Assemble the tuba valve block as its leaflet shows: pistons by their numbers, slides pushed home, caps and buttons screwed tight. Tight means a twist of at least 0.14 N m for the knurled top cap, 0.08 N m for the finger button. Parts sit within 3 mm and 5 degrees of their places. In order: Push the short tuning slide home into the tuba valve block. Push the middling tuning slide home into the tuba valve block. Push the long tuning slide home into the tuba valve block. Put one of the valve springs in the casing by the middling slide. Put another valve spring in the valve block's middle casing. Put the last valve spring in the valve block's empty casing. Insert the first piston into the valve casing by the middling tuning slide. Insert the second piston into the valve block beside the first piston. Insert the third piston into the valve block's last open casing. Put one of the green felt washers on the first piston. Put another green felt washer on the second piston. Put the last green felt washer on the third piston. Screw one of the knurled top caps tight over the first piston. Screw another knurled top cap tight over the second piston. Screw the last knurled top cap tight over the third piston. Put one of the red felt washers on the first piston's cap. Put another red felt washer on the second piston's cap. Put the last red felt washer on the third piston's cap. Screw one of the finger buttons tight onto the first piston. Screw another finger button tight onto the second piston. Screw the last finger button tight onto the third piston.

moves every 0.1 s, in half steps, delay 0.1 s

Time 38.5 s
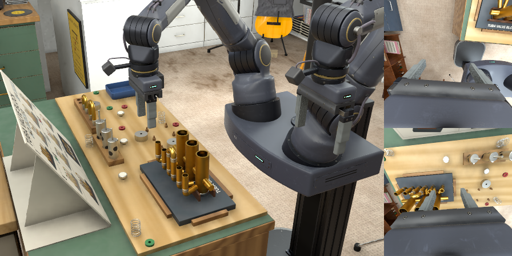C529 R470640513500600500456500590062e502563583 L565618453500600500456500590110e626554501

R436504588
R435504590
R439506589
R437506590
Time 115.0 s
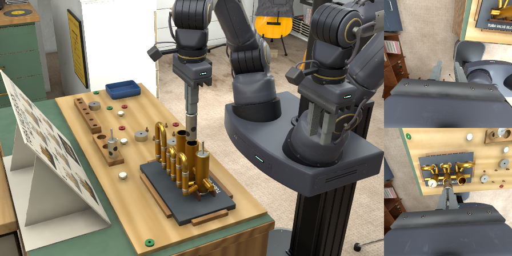C529 R501625494500600500456500590004e516560571 L565618453500600500456500590029e629557497

hold
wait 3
R501498506
hold
hold
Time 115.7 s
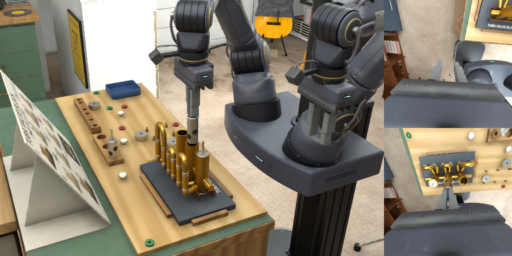C529 R501626494500600500456500590004e516560571 L565618453500600500456500590029e629557497

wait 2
R499500503
R499502503
R502504504
R502504504
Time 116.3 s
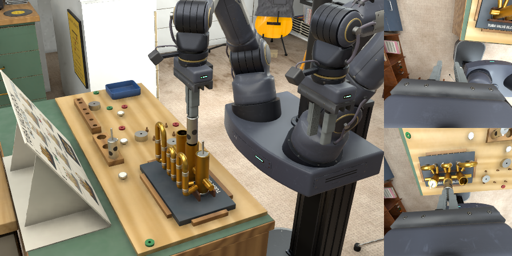C529 R501627494500600500456500590004e516560571 L565618453500600500456500590029e629557497

R502502504
R501502502
R502502504
R502502504
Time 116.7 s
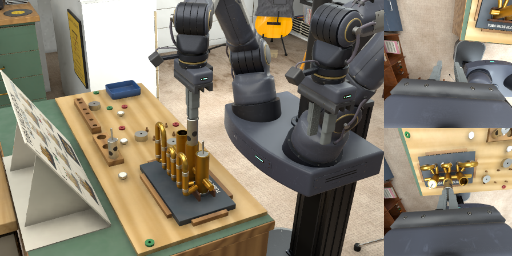C529 R501628494500600500456500590004e516560571 L565618453500600500456500590029e629557497

R500500504
hold
hold
hold
R502512504
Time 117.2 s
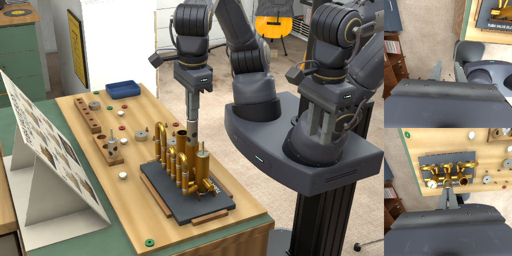C529 R501628494500600500456500590004e515560571 L565618453500600500456500590029e629557497

R502526504
R502536504
R502536504
R502538504
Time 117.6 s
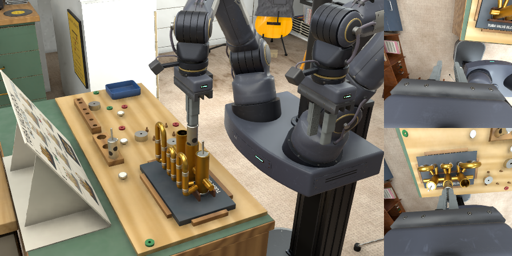C529 R501633494500600500456500590004e515561570 L565618453500600500456500590029e629557497

R500538504
R500534504
R502528504
R502520504
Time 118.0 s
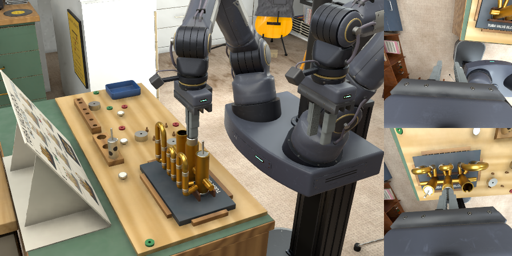C529 R501641494500600500456500590004e514562569 L565618453500600500456500590029e629557497

R502512504
hold
hold
hold
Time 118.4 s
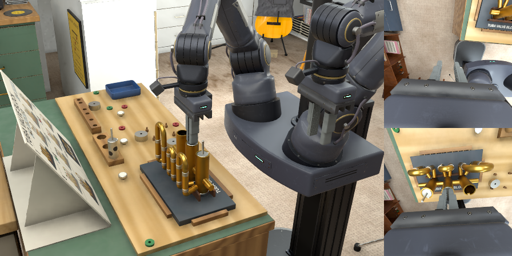C529 R501645494500600500456500590004e514562568 L565618453500600500456500590029e629557497

R502498504500500500512
hold
hold
hold
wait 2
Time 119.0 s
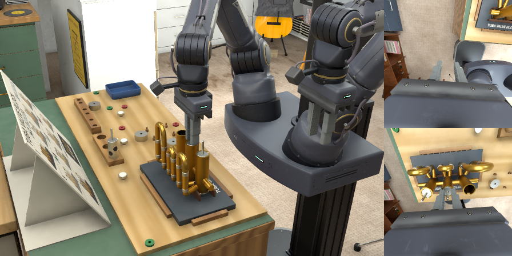C529 R501645494500600500456500590016e514562568 L565618453500600500456500590029e629557497

R501488502
R501472502
R497452503e499494512
R491436509e498492516
R475442518e496492520
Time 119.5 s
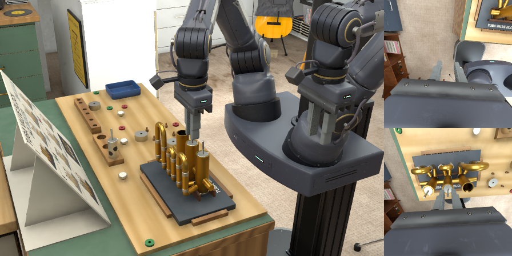C529 R501640494500600500456500590016e514561569 L565618453500600500456500590029e629557497

R457460526
R435482536500500500504
R417496546
R409504552
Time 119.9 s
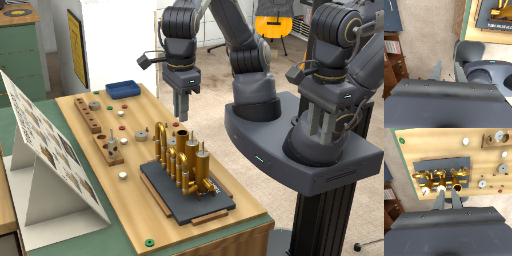C529 R492631499500600500456500590016e511560574 L565618453500600500456500590029e629556497

R404506554
R406516553
R409526552
R411538551
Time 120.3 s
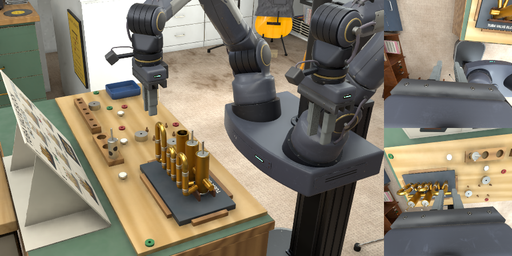C529 R472633509500600500456500590020e505562580 L565618453500600500456500590029e629556497

R415548549
R421552544
R429554538
R448550530
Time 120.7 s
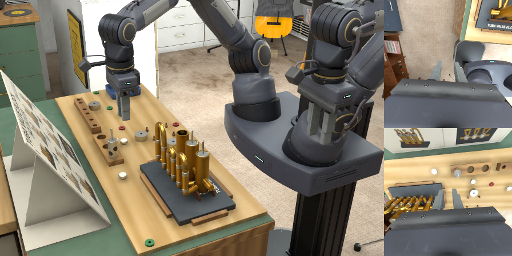C529 R454642519501600500456500590020e497566582 L565618453500600500456500590029e629557497

R471538519
R489524509
R495510504
hold
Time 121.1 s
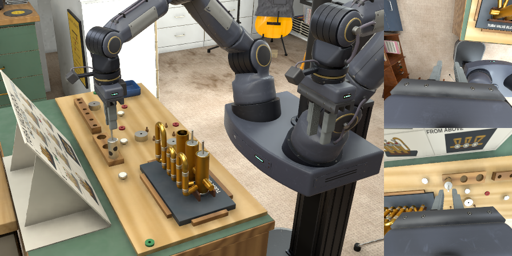C529 R447651523500600500456500590020e493570582 L565618453500600500456500590029e629557497

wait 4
R503498501
hold
hold
hold
R501512502
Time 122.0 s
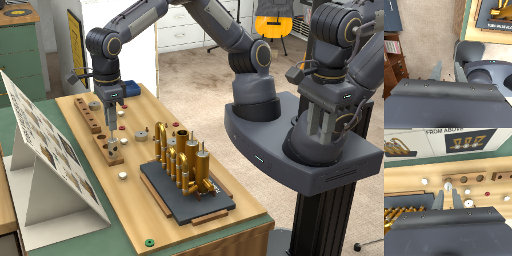C529 R446651523500600500456500590020e493570582 L565618453500600500456500590029e629557497

R501524502
R499534503
R501534502
R502526504
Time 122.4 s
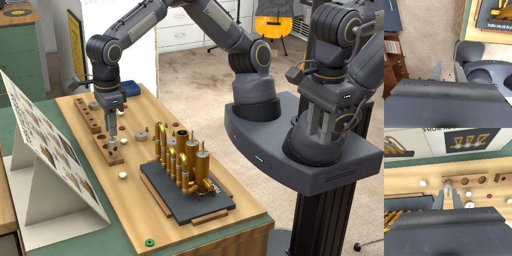C529 R446656523500600500456500590020e491571582 L565618453500600500456500590029e629557497

R502516504
R501508502
hold
hold
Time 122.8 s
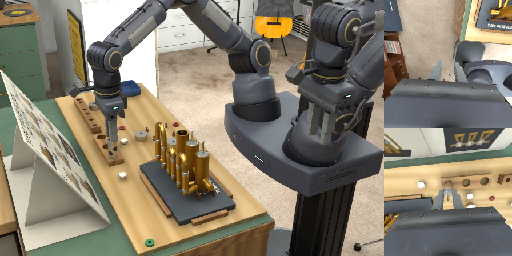C529 R446660523500600500456500590020e491572581 L565618453500600500456500590029e629557497

R501498502500500500480
hold
hold
hold
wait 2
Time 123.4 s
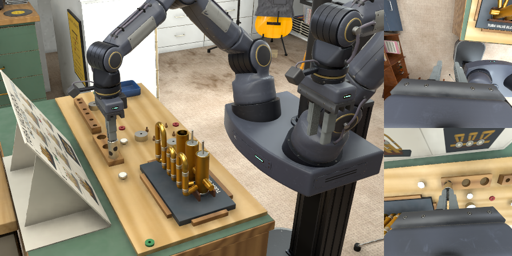C529 R446660523500600500456500590005e491573581 L565618453500600500456500590029e629557497

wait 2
R503482501
R505464502
R514442498
R525428493
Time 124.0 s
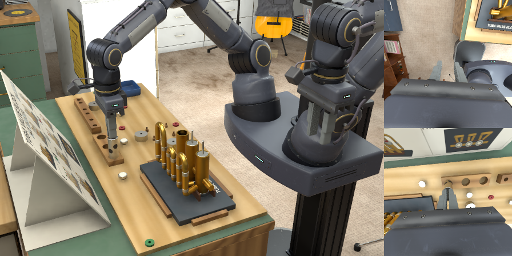C529 R447657523500600500456500590004e491571581 L565618453500600500456500590029e629557497

R543416488
R558408483
R564406482
R566404481
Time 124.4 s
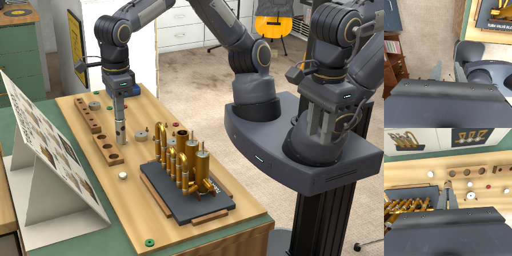C529 R455640520500600500456500590004e498565583 L565618453500600500456500590029e629557497

R566406481
R567410479
R571424477
R575446477
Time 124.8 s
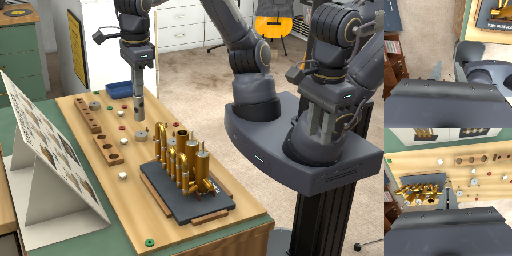C529 R468621515500600500456500590004e506559584 L565618453500600500456500590029e629557497

R585476475
R587508474e521490497
R578538478
R563556483
